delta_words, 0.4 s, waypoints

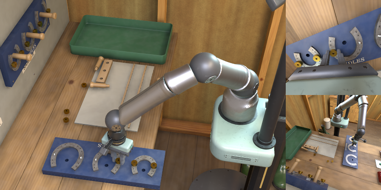R -99 1320 1023, 0 100 0, -91 0 42, 24. Base. Camera 1373, 0 69 72, 100 0 0

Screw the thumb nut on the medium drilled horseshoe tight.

R right 0 cw 49 close 23
